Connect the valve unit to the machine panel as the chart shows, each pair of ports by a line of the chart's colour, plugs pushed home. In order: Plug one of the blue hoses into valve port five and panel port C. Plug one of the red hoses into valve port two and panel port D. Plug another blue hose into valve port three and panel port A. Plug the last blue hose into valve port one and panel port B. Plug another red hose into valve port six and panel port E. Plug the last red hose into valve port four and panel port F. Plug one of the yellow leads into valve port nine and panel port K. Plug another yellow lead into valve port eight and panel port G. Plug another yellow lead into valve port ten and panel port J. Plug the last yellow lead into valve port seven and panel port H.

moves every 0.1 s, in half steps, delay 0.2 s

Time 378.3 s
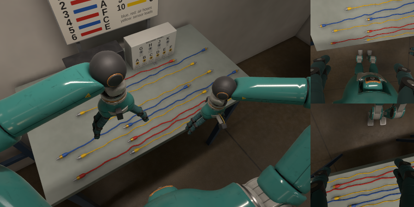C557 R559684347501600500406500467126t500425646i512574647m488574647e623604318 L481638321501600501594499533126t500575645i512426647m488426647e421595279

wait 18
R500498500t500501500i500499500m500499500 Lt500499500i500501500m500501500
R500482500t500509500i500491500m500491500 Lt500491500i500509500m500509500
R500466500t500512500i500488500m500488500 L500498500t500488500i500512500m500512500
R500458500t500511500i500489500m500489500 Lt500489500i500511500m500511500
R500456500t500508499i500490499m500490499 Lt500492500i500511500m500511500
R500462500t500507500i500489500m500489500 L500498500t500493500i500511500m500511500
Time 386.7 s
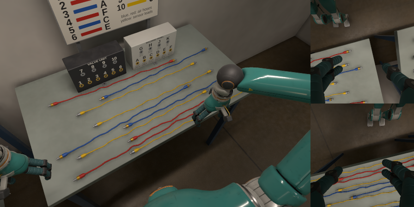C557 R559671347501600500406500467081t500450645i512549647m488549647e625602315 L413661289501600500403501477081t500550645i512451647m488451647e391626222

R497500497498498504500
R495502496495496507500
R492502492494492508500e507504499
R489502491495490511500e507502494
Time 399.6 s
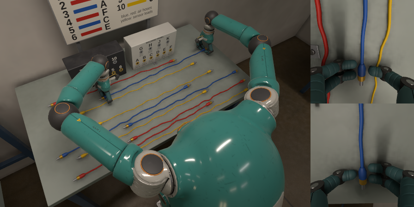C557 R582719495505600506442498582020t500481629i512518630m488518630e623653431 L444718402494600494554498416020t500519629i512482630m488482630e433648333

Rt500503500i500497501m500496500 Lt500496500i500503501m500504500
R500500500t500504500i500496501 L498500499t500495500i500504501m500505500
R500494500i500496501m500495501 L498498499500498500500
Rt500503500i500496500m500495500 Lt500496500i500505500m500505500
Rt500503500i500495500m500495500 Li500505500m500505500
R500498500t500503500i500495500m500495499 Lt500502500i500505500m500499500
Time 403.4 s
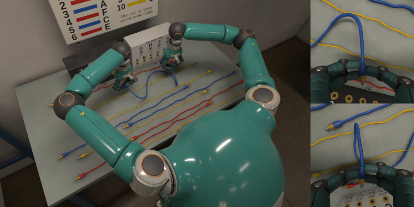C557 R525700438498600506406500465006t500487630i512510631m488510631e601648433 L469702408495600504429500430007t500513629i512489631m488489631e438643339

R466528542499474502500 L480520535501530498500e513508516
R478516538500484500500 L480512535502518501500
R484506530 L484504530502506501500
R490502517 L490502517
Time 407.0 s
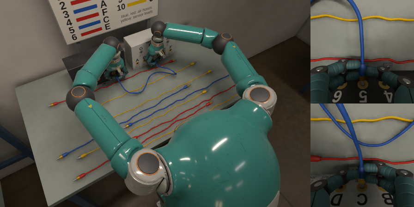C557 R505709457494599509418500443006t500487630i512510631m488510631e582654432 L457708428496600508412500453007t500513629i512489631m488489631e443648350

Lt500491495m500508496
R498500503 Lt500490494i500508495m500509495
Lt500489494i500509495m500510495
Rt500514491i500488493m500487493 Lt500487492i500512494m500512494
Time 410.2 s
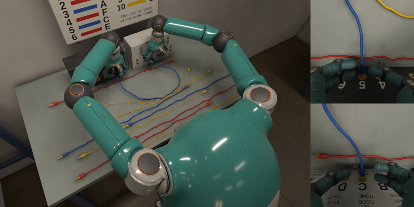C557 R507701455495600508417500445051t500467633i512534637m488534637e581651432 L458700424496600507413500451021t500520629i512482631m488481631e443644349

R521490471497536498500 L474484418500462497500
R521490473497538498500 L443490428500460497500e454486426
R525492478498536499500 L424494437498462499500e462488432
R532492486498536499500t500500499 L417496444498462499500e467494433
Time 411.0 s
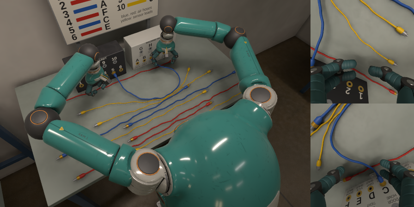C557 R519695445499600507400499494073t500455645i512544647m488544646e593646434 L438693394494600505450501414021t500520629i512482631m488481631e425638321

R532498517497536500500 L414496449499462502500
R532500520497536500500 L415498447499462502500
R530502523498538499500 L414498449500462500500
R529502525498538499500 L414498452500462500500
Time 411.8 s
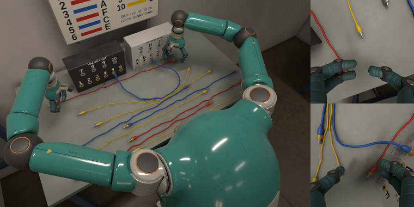C557 R532695453502600503413500550073t500455645i512544647m488544646e604646434 L400693373493600501506501400021t500520629i512482631m488481631e419637300

R515516530499538502500 L436524553500464503500
R514516532499538502500 L454526558499462502500
R514518529499536502500e506502499 L470520550500464503500
R510518527499534502500 L480514539500466503500
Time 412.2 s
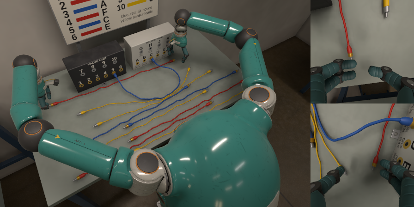C557 R536699460502600502431500572073t500455645i512544647m488544646e606647434 L384698381493600499534501406021t500520629i512482631m488481631e421641313

R506510516500520500500 L489508522500478503500
hold
R500498500500500500500
R498498499
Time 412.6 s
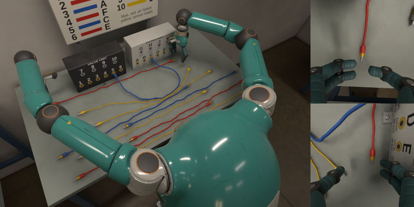C557 R538702465502600501446500584073t500455645i512544647m488544646e606648434 L380701388493600497552501415021t500520629i512482631m488481631e427645328

R498504499
R487522494500504500500 L500504503
R479540488500508500500 L502510504500502500500
R482544490500506500500 L505514503
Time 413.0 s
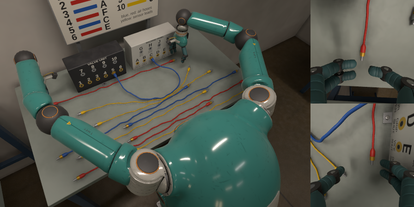C557 R538702464501600501447500585073t500455645i512544647m488544646e606648434 L380701388492600497552502415021t500520629i512482631m488481631e427645328

R491538496500504500500 L506514502500504500500
R497532498 L506516502
R501524498 L505518503
R501514498 L507518505501502498500
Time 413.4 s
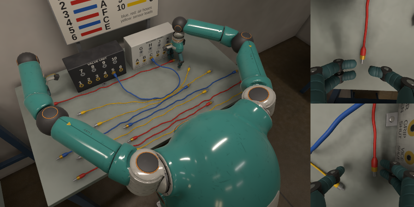C557 R535711462502600500450500587073t500455645i512544647m488544646e604653434 L381704388492600497550502413021t500520629i512482631m488481631e427646328

R502504497 L507518505
R507500490 L506518502500502500500
R509498487 L508516503
R509500484 L505514503500502500500
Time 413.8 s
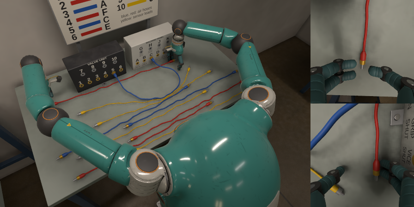C557 R535714462501600500450500587073t500455645i512544647m488544646e604654434 L382708389493600498549502413021t500520629i512482631m488481631e426648328

R510500482 L503516502500504500500
R510500482 L503516502
R508498486t500504496m500495495 L503514502502502501500
R503494492t500508491m500488484 L502512501
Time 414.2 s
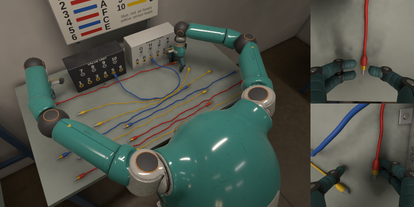C557 R537714458501600501450500587073t500455645i512544647m488544646e608654434 L383711390492600498547501412021t500520629i512482631m488481631e426649327

R500490500501500498500t500511486m500488485 L500512500500502500500
R497484505t500511488m500490490 L502510501
R495482507501500498500t500508492m500490497 L502510501500502500500
R494484508m500490499e489486502 L500510500500502500500
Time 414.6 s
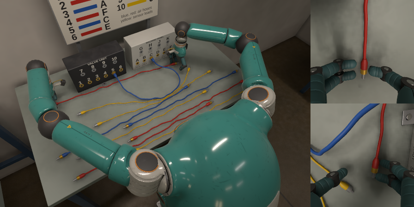C557 R538712457502600501450500587056t500465635i512544647m488532632e609654433 L384714390492600498546502411021t500520629i512482631m488481631e426651327

R491490509501500498500m500494499 L500510500
R489494512504500498500t500501500m500494500 L500508500
R491498513504500498500t500502500 L500506500
R491500513502500497500t500503500m500496500 L501508498
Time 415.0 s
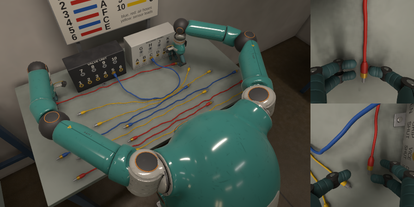C557 R536709459503600502450500587046t500471629i512544647m488522631e607651434 L384716390492600498545502411021t500520629i512482631m488481631e426652327

R492500511502500497500t500504500 L501508498
R491500509t500505501 L500506500
R494500508501500498500t500505500i500498500 L499506502
R495500507t500507498i500493500m500496498 L500506500
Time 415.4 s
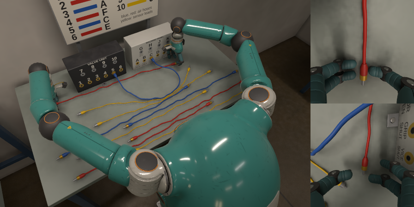C557 R534709461505600504450499587040t500474629i512544647m488518631e603651434 L384718390492600498545502411021t500520629i512482630m488481631e426653327

R497500505503500500500t500504500i500493490m500500499 L500508500
Rt500501501i500490484m500501500
Rt500499501i500492486m500502501 Lt500500501
Ri500491492 Li500499502
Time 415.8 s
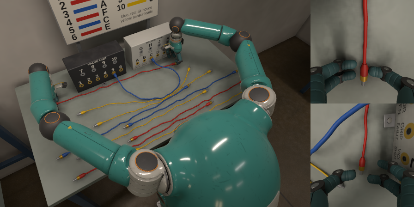C557 R534709463506600505450498587029t500480629i512536642m488517630e601651434 L384718390492600499545502411020t500519629i512482629m488481631e426653327

Ri500490497
Rt500501500i500489499
Rt500501499i500498499m500497499
Rt500506497i500497498m500494498 Lt500500502i500499503
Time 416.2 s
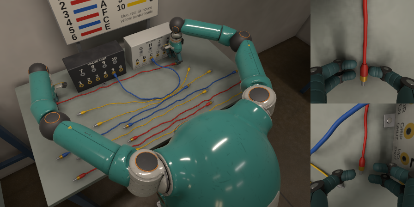C557 R534709463506600506450498587025t500479629i512525631m488518631e601651434 L384718390492600499545502411020t500519629i512482630m488481631e426653327

R497504500498502499500t500501500i500496500m500501500
R498522499498512499500t500501499i500496499m500499499 Li500498503
R497538498500520500500t500498502i500498501m500503501
R498540499500518500500i500499501m500502501
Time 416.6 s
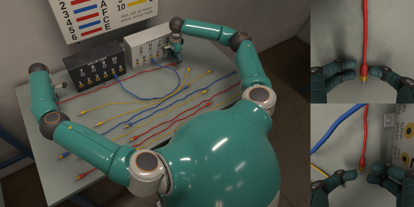C557 R533710463506600505452499588019t500483628i512520630m488516630e601652434 L384718390492600499545502411020t500519630i512482630m488481631e426653327

R500534500500512500500i500499501 Lt500501501
R500528500
R499520502
R497510500 Li500497502
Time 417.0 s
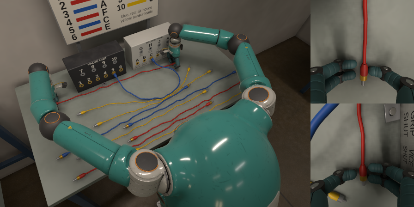C557 R534718462507600504463499593020t500481630i512519631m488518630e600656434 L384718390492600499545502411020t500519630i512482630m488481631e426653327

Rt500499500
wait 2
R500500500t500504501i500496501m500495500 L501502498
R500494500500496500500 L502496497t500497500i500503501m500504500
R500494500m500495500 L502496497t500495500i500505500m500505500
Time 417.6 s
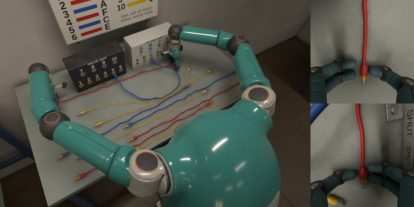C557 R533719462506600504463498593020t500481629i512518629m488518631e600657434 L384718390492600499545502411020t500519630i512482630m488481631e426653327

Rt500504500i500495500m500495500 Lm500505500
Ri500495500m500495500 Lt500496499i500506499m500505500
Rt500499499i500495500m500500499 Lt500497500i500505500m500505500
Rt500501498i500499499m500498498 Lt500502500i500505500m500500499
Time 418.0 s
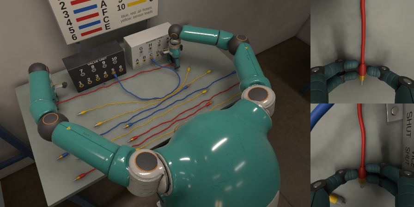C557 R533718462506600505461498592011t500485630i512513630m488513631e601656434 L384717390492600498545502411013t500515630i512485631m488485631e425653326

Rt500506495i500496497m500495496 L500500500t500500499i500501499m500502499
Rt500511493i500494495m500491495 Lt500495496i500504497m500505497
Rt500511494i500493496 Lt500490494i500506496m500508496
Ri500492496m500491496 Lt500492495i500505497m500506497
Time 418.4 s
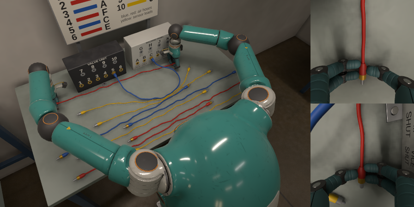C557 R533718462506600505461498592010t500485629i512511630m488512630e601656434 L384717390492600498545502411010t500516630i512489631m488487630e425652326

Rt500510495 Lt500493496i500506497
Lm500506497
Rm500490496
hold
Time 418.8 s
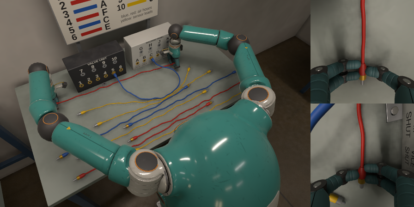C557 R533718462506600505461498592007t500487628i512511630m488511630e601656434 L384717390492600498545502411007t500514629i512489630m488489630e425652326

hold
hold
R500498500
R501482498
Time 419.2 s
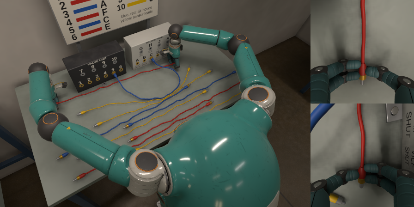C557 R533718462506600505461498592007t500487629i512511630m488511631e601656434 L384717390492600498545502411007t500514629i512489630m488489630e425652326

R502464494 L500498500
R502446490 L501484498e500484497
R504434483500498500500 L503468495
R507432476500490500500e511462498 L510450492
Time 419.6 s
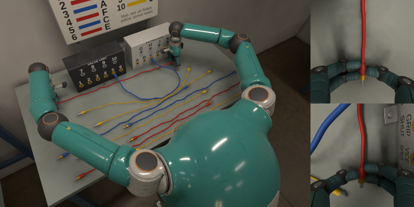C557 R534713461506600505461498592007t500487629i512511630m488511631e601654434 L384717390492600498545502411007t500514629i512490630m488489630e425652326

R510442472498480499500 L515440489500502500500
R507454473498472499500t500511494i500491495m500490495 L527434482500508500500
R508468474498466499500 L542440475498516499500t500492496m500507497
R507470473500462500500 L547448475498526499500
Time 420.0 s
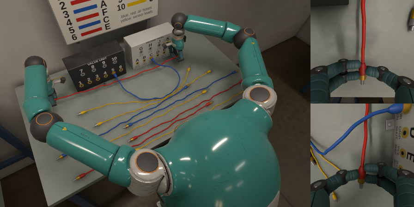C557 R535699456506600505452498587007t500487629i512511630m488511631e604647434 L387705388492600499544502410007t500513629i512490630m488489630e424646322

R508474471500462500500 L548460473500532497500t500491495i500507496m500508496
R506478470497464500500 L551470472500534497500t500490494i500508495m500509495
R505478469497462500500 L553474474501536498500
R506480467498462499500 L556478473498536499500t500489494i500509495m500510495
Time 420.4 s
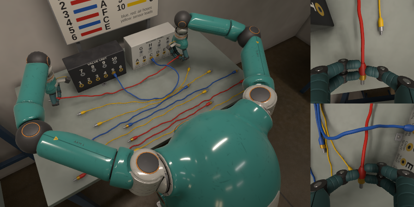C557 R537693450504600507429498570007t500487629i512511630m488511631e608644433 L397695382492600500525502403007t500513629i512489630m488489630e421639311

R504484466500464500500 L556480473498536499500
R493494471499464502500 L557482474500536497500
R483504479498462499500e492498501 L558486477500536497500e500484473
R477516491498462499500 L561490486498536499500
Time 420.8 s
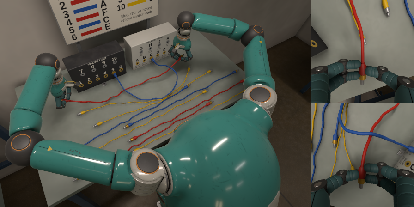C557 R538689443502600507412498548007t500487629i512511630m488511631e610643433 L410690376492600502497502400007t500513629i512489630m488489630e420636302

R475524504500464500500 L561496496498534499500
R475528512499464502500 L561504511498534499500
R477526516497462500500 L553514525498536499500
R477526516500462500500 L544524538500536497500
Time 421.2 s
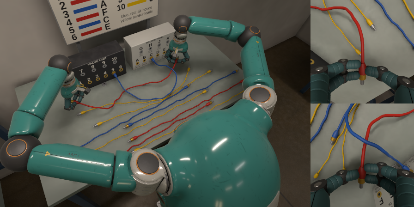C557 R533693442501600507402499520007t500487629i512511630m488511631e607644433 L423688374493600503470501405007t500513629i512490630m488489630e420634297

R477526516500464500500 L534530546500534497500
R477526518500464500500 L527532548500536500500
R479526519500462500500 L523534550500536500500
R479526519500462500500 L518534551500536500500e510516549
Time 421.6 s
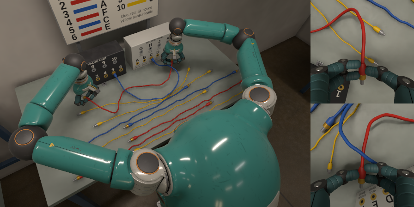C557 R527699445499600506400500492007t500487629i512511630m488511631e603648434 L432693383495600504445501416007t500513629i512490630m488489630e420637306

R479524522502464501500 L512534552500536500500e513512548
R481522523502464501500 L503536551500534500500
R482520526500464500500 L493536551502534501500
R482520529500466500500 L481532548502532501500
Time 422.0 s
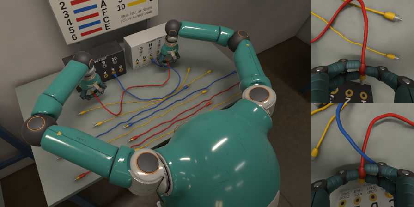C557 R523704450497600506407500464007t500487629i512511630m488511631e599651434 L436701394496600505424500435007t500513629i512490630m488489630e423640317

R481516531500470500500 L476524544500526500500
R481510531500482500500 L477514536500514500500
R483504527 L482506529
R489500516 L489500516
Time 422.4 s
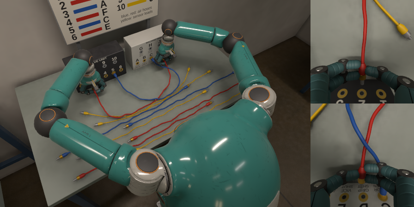C557 R518708457496600505418500443007t500487629i512511630m488511631e594654434 L432707404497600505412500452007t500513629i512490630m488489630e426645326

hold
L500498500
hold
R502500501502498501500e504492501
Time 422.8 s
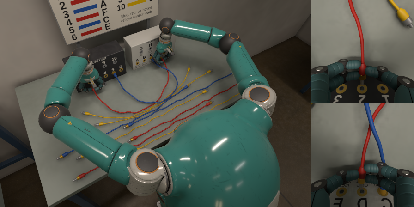C557 R516708459496600505418500442007t500487629i512511630m488511631e590654434 L430708407497600506412500453007t500513629i512490630m488489630e427647330

R497502508503494502500 L498500506
R492502511507492505500 L495500511500498500500
R493504510505494503500 L495500511
R494502508 L496498509
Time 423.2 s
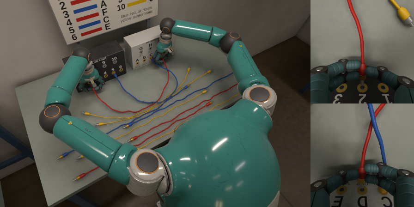C557 R516709461495600507420500440007t500487629i512511630m488511631e591653434 L429708408497600506412500452007t500513629i512489630m488489630e428647330

R495500507 L497498508
R495500507 L495500507
R494500505 L495502507
R493502507 L495500507
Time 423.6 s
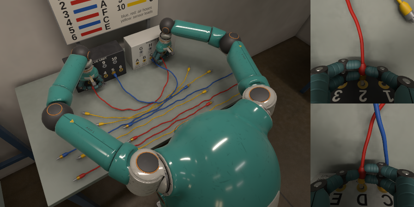C557 R515709462494599508421500438007t500487629i512511630m488511631e590653434 L429707410497600506412500452007t500513629i512489630m488489630e429647332

L498500506
hold
hold
R498502503500502500500t500513492i500489494m500488494 L498500503t500487492i500511493m500512493
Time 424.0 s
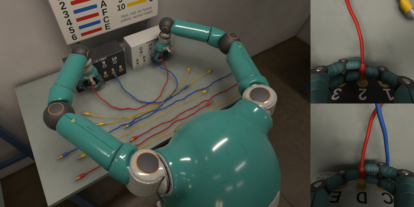C557 R514709463493599508421500438007t500487629i512511630m488511631e589654433 L428708411497600506412500452007t500513629i512489630m488489630e429647333

R497502505500504500500t500518488i500485491m500484491 L497500505498502499500t500483488i500515491m500515491
R493502510t500519487m500484490 L493500510t500482487i500516490m500516490
R490504515i500485491m500483490 L490500515t500481487m500517490
R487504518503500500500 L489502519503496502500
R490506518503498500500 L492504519503494502500
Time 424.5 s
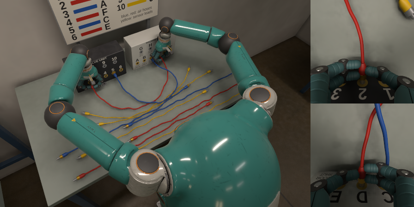C557 R514709464493599508421500439007t500487629i512510630m488511631e589654433 L428708411498600505412500453006t500513629i512490631m488489630e430648334

R490502518498498499500 L490498518502496501500
R489500516495500497500 L490496518498500499500
R487500515497506498500 L489496516498506499500
R487500515500510500500 L488498514502510501500
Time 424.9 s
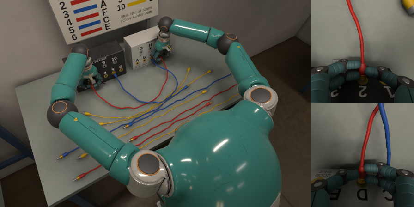C557 R513709465493599508422500438007t500487629i512510630m488511631e586654433 L427708412497600505413500450006t500513630i512490631m488489630e431648336

R487504515504508501500 L489502512506506502500
R489506516508504503500 L492504511508502503500
R491506513504500501500 L495502511503498502500
R492504511500496497500 L494502513500496500500t500480485i500517489
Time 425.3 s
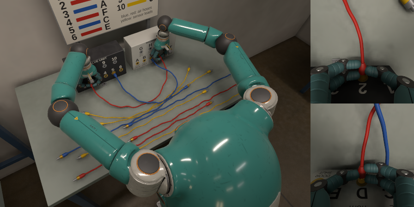C557 R513709465494600508419500441006t500487629i512510630m488510631e585654433 L426707413497600506411500454006t500513630i512490631m488489631e431648336

hold
hold
R497504505 L497500505t500481486
R500504500t500514490i500489493m500488492 L500500500t500486490i500512493m500512493
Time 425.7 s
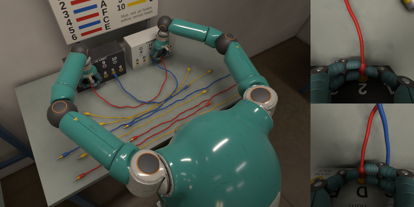C557 R512709466494599508420500440006t500487629i512510630m488510631e585654433 L426708413496600507412500453006t500513630i512490631m488489631e431648336

Rt500504497i500498498m500498497 L501502498500498500500t500496496i500502497m500503497
R500504500t500497500i500505500m500504500 Lt500503500i500495500m500496500
R500502500t500496500i500505500m500505500 L501500498t500504500i500494500m500495500
R500498497t500496501i500505500m500506501 L501496498t500504500m500495500
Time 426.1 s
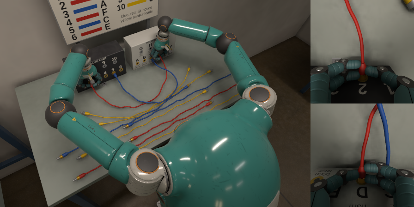C557 R512709466493599509420500440007t500487629i512511631m488511631e586654433 L426708413496600507412500452006t500513630i512490631m488489631e430648335

R503484492t500495501i500505500m500509501 L505480493t500507500i500495500m500494500e496484492
R507466483m500509501 L509464484t500504500m500497500e492476484
R520454468500504500500t500498500i500502500m500505500 L517456468500498500500t500502500m500498500e486470468
R533452453500508500500m500499500 L525456457500492500500
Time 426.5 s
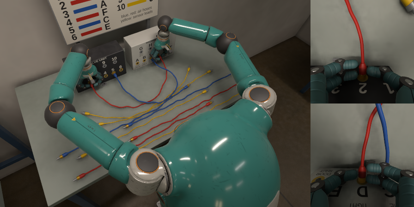C557 R513708465494599509420500440017t500482630i512516631m488516630e587653433 L427706413496600507412500452017t500518629i512484631m488484630e430646334

R546464442498518499500m500498500 L528470454498482499500
R554476440498530499500e563482500 L528482456500472497500
R568484455498536499500e570482498 L526488460501466498500
R581488469498536499500e576482492 L528490461500466500500
